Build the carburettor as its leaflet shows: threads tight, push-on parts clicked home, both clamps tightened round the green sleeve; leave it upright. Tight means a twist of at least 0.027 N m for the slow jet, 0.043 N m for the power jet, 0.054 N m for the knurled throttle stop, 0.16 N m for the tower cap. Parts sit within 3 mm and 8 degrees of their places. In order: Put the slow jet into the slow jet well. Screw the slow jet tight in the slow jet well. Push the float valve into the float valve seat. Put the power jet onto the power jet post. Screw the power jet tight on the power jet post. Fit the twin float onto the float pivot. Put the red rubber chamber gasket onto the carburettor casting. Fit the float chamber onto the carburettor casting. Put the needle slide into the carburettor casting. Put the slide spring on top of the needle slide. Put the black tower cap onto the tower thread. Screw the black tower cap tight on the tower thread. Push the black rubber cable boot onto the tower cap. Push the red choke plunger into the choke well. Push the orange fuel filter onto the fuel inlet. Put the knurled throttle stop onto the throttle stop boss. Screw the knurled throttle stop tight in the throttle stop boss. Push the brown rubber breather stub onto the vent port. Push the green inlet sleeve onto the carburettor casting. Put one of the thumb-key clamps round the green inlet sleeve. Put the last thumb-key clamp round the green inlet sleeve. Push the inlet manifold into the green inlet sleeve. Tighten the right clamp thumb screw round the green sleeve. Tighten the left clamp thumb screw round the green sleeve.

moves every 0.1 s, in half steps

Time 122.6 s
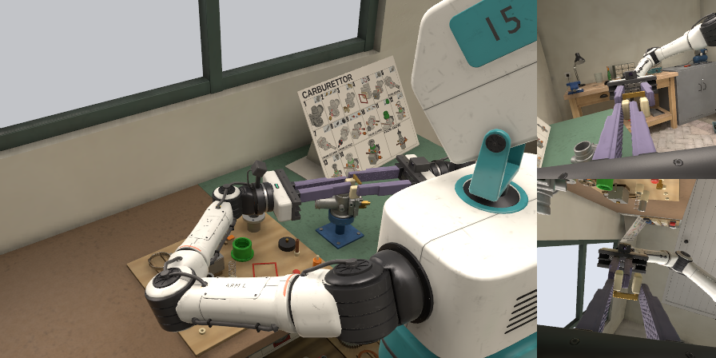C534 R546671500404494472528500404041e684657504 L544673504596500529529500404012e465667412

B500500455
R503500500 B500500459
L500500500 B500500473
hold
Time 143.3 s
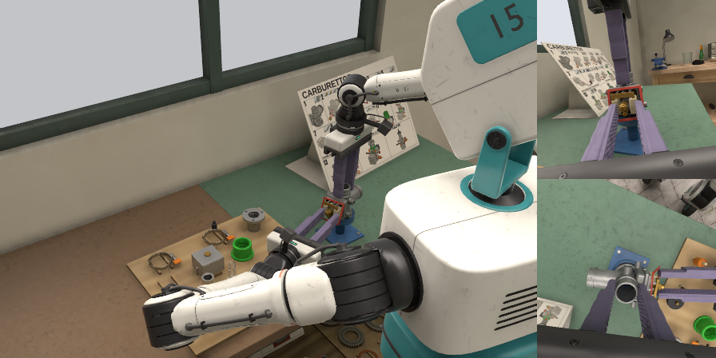C534 R546698532500600500435500424035e613612503 L537706520556499583583499444028e463675407

L500500506
L499500504
L500500506499502501500
L498500507499506501500
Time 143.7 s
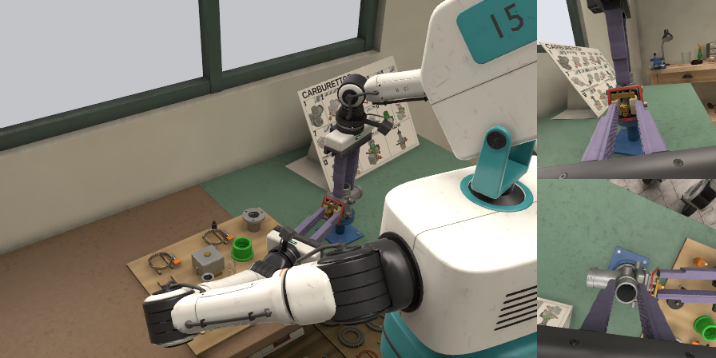C534 R546698532500600500435500424035e613612503 L537706520557499582582499443028e463674408

L498500507500510500500
L498500507499512499500
L500500503499510499500
L501502501500506500500
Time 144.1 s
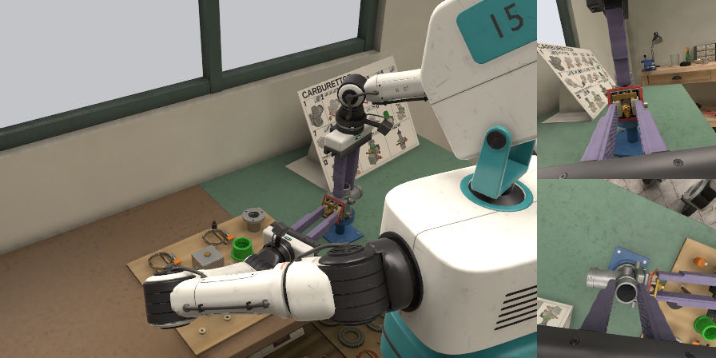C534 R546698532500600500434500425035e613612503 L537706521564499577577498436028e462670413

hold
hold
L500502500499500501490
L500502500499500501490
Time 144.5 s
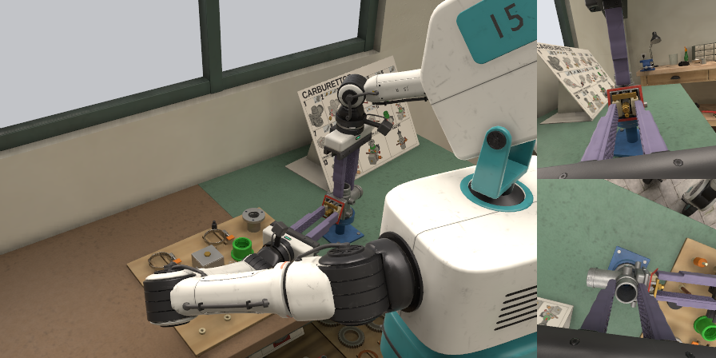C534 R546698532500600500435500424035e613612503 L538706522564499577577499436028e462669413

L500504500500500500490
hold
hold
L497496497
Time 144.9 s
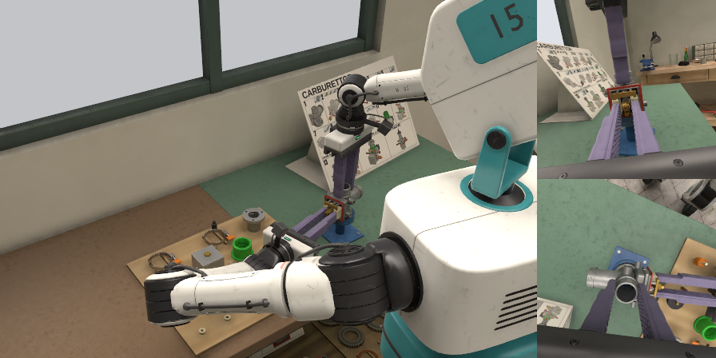C534 R546698532500600500434500424035e613612503 L538707521564499577577499436018e462669414

L493494493499502501500
L490494490
L493494490499502501534
L497496494
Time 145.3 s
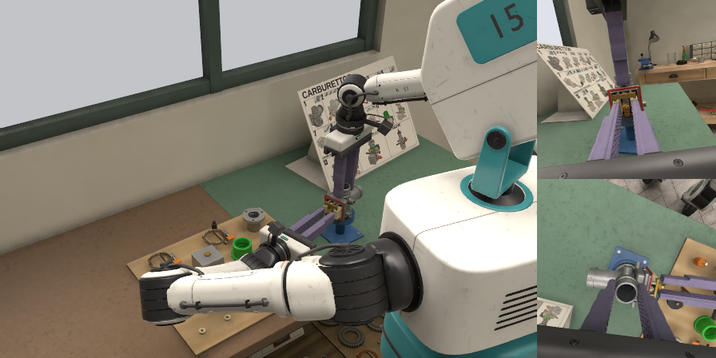C534 R546698532500600500434500424035e613612503 L536705519565501576576499435018e461667412

hold
hold
hold
hold
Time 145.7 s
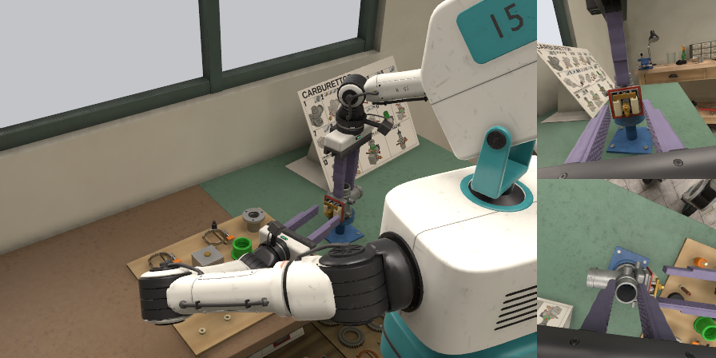C534 R546698532500600500434500424035e613612503 L536705519565501576576499435052e460667412

hold
hold
L507500507
L511500514
L512500516
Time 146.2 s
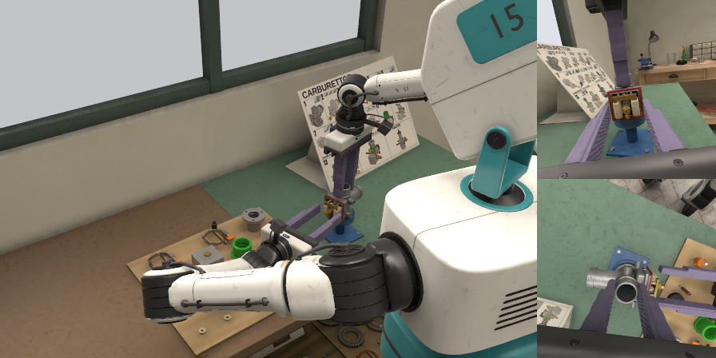C534 R546698532500600500434500424035e613612503 L537705521565501576576499435052e461667413

L514500514
L511500512
L507500507
L506500506
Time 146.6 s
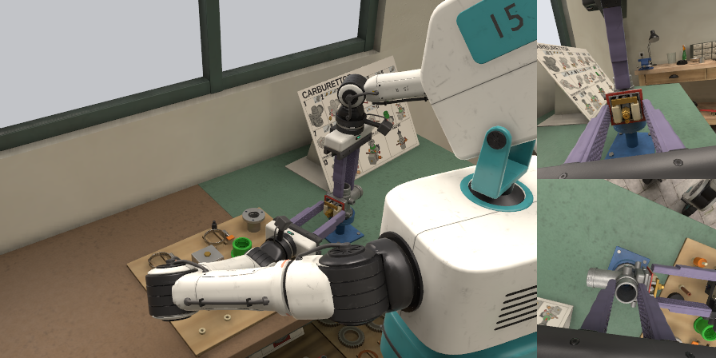C534 R546698532500600500434500424035e613612503 L540705524565501576576499435052e462668416

L503500506
L503500506
L504500504
L504500504
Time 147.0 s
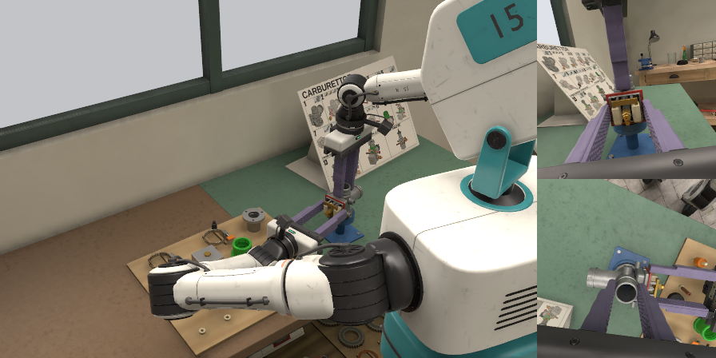C534 R546698532500600500434500424035e613612503 L540705525565501576576499435052e463669417

hold
hold
L503500503
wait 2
L488500484
L472500468500500500516
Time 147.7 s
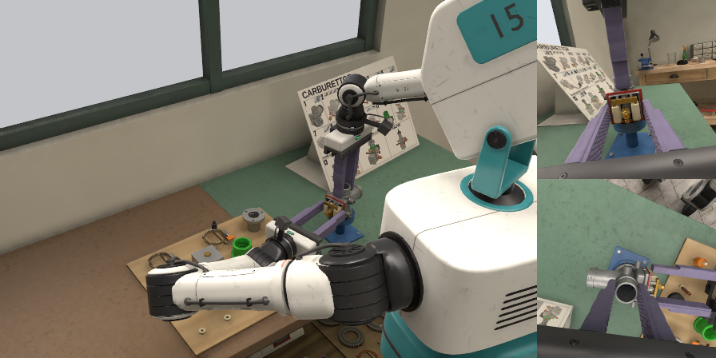C534 R546698532500600500434500425035e613612503 L539705523565501576576499435052e462668416

L461502457493498501500
R500500500500498500500 L458504454483496502500
R500498500500488500500 L458504462470492504500
R500498500500474500500 L462504472457488505500
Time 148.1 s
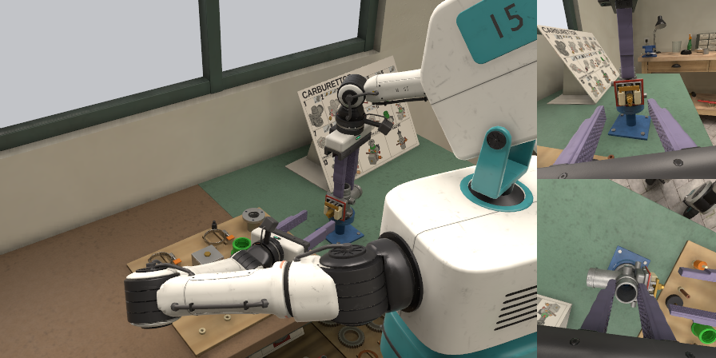C534 R546698532500600501440501420035e613612503 L529706514561516578579490440068e457661405

R500498500500462500500 L466502482453484506500
R500498500500456500500 L469502491452482508500
R500498500500460500500 L469500497452480505500
R500500500499468501500 L468498498452478505500
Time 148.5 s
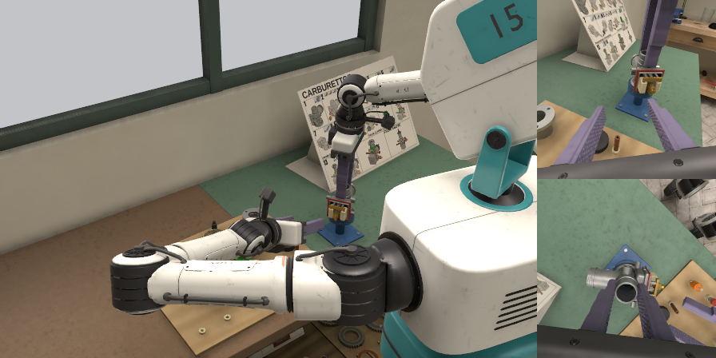C534 R546698532500600500466500406035e614613504 L522706512548546575588474460068e454649401

R500500500499482501500 L465498498453476506500
R500500500500496500500 L460498496455474505500
Re499498499 L456498495455472505500e504460527
L451496492455472505500e505458528
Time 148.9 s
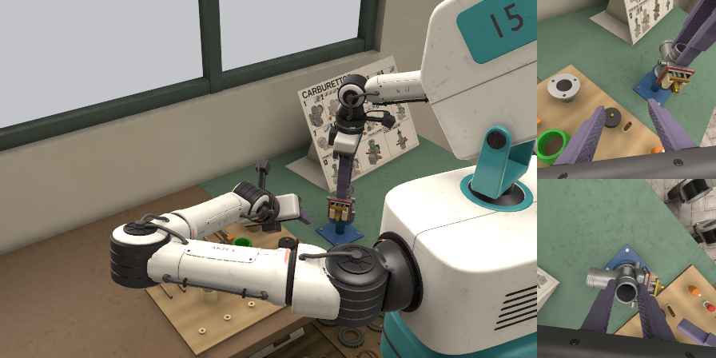C534 R546698532500600500471500404035e614614505 L514706511534569564593468485068e454640406

L445496489455472505500e508466531
L441496485457470505500e509468530
L437496480459470506500
L431496477457470508500
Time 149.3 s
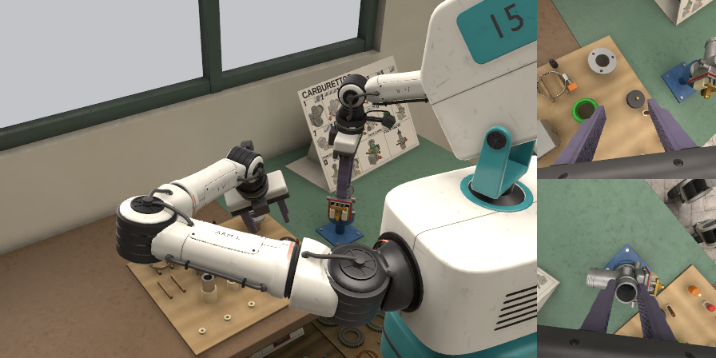C534 R546698532500600500471500404035e614614505 L499704507517590541594472521068e456632411

L426496474457468508500
L423496472457468508500
L417500466459468509500
L412502463462468512500e514482529
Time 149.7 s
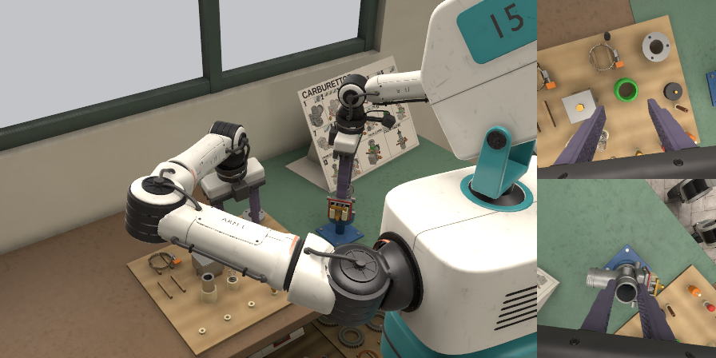C534 R546698532500600500471500404035e614614505 L482704500505599514586489550068e459628418

L410508461469474511500e508488514
L417514463477482508500e503498506
L441524473
L466528485497498503500
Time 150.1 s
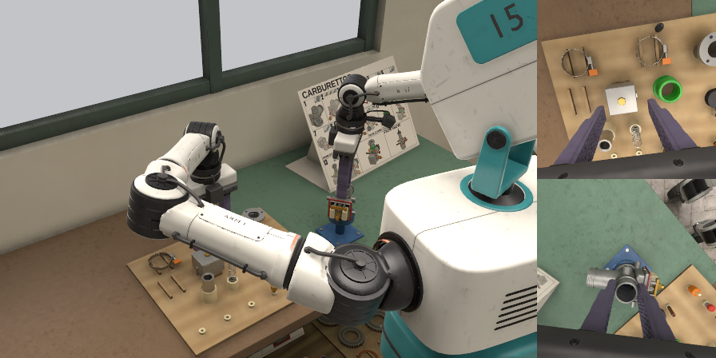C534 R546698532500600500471500404035e614614505 L467708493500600500580500560068e459628420

L485518495
hold
L500502500
hold
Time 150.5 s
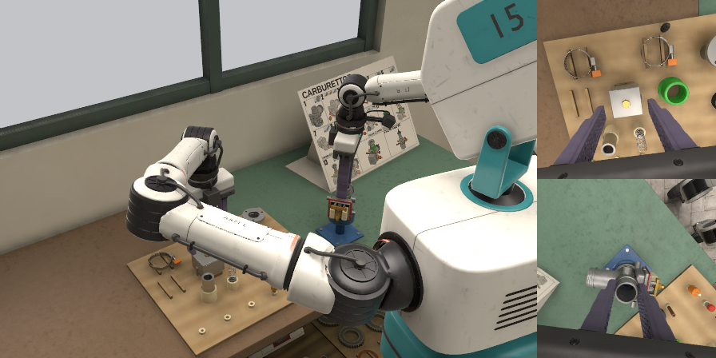C534 R546698532500600500471500404035e614614505 L465709493500600500580500560068e459628419

hold
hold
L500516500
L500532500
L499540501
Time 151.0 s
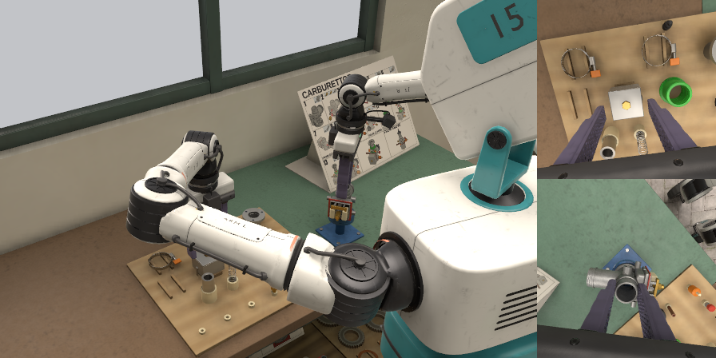C534 R546698532500600500471500404035e614614505 L465713493500600500580500560068e459630420

L499538501
L500530500
L501522499
L500512500
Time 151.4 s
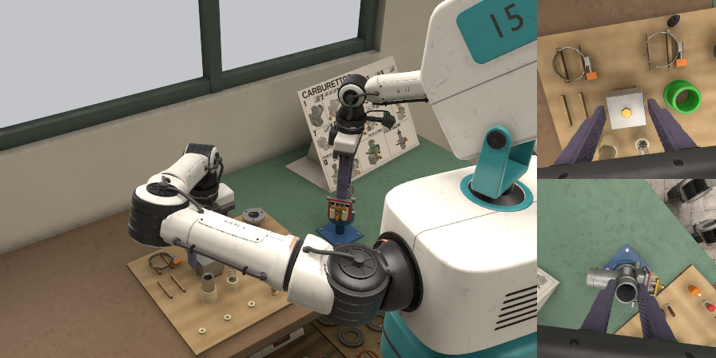C534 R546698532500600500471500404035e614614505 L465719493500600500580501560068e459633421

hold
hold
L500500500500498500460
L500500500500498500460
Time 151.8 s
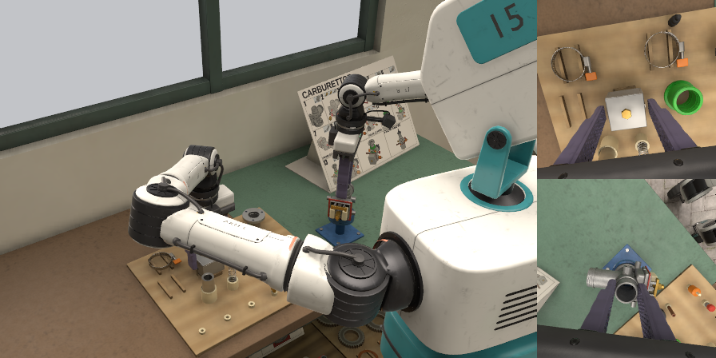C534 R546698532500600500471500404035e614614505 L465720493500600500580500561068e459633421

L500500500500500500460
L500500500500500500460
L500500500500500500490
L500500500500500500490
L500500500500500500490
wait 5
L501478501501502499500
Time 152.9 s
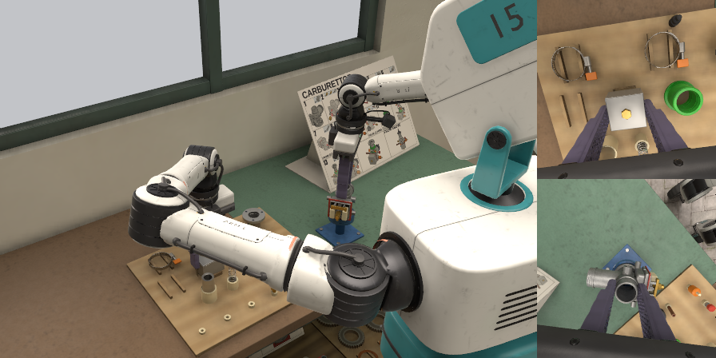C534 R546698532500600500471500404035e614614505 L465720493500600500579500561055e459633421

L506456506506504497500
L517436520518510496500
L530428537530518494500
L548432553537522492500
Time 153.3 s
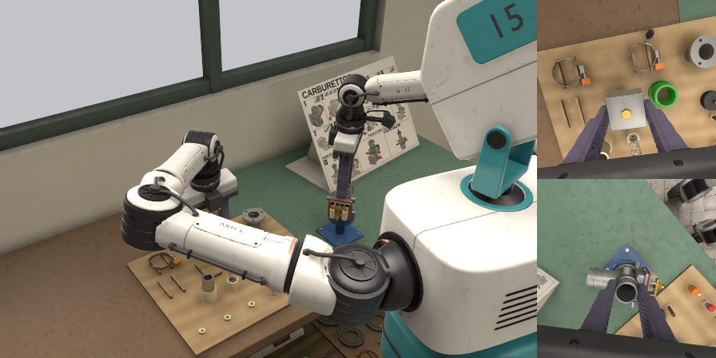C534 R546698532500600500471500404035e614614505 L469707497503599513584490553055e457630415

L568446562541524491500e493492473
L581460561547526494500
L585472554547526497500
L590482541548524498500
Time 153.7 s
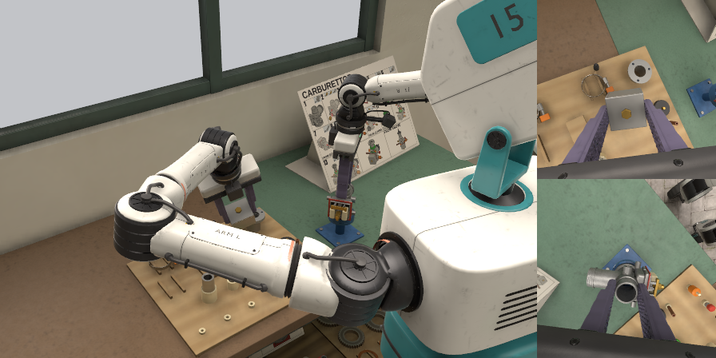C534 R546698532500600500471500404035e614614505 L486698510512589544592473530055e456630410

L589492529550522500500
L587500513549522502500
L586508500547520502500
Re500500500 L579510487544518502500e494560467
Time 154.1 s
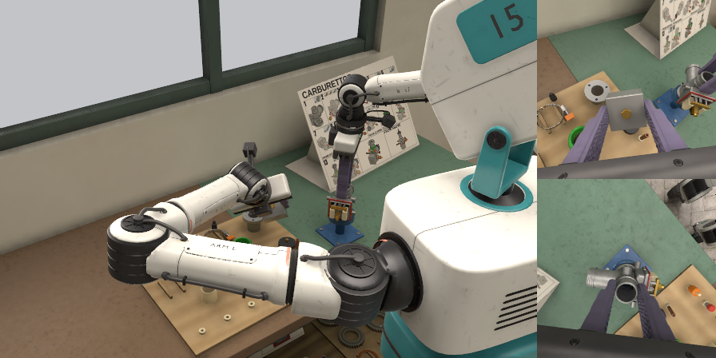C534 R546698532500600500471500404035e614614505 L503697514519571568595469507055e454637403

L570512480540516504500e498574466
L557512478535512505500e502574468
L537506484525506503500e503554475
L520504489516504502500e505532485
